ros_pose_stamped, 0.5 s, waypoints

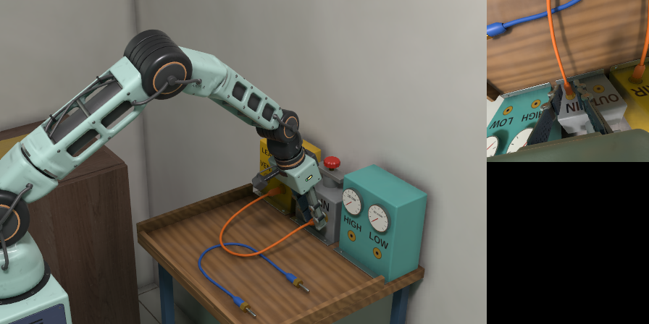R 710 -26 69, 38 0 -92, 0 100 0, 30. Base. Camera -257 -1127 999, 51 72 -48, 82 -58 0
pose: {position: {x: 0.7097, y: -0.0263, z: 0.0691}, orientation: {x: 0.001, y: 0.981, z: -0.001, w: 0.195}}
gripper: {position: 0.0295}
base: {forward: 0.0000, left: 0.0000, turn_left: 0.000}

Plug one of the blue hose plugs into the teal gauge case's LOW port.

pose: {position: {x: 0.6712, y: -0.0349, z: 0.1004}, orientation: {x: 0.081, y: 0.978, z: -0.015, w: 0.191}}
base: {forward: 0.0002, left: 0.0000, turn_left: 0.000}
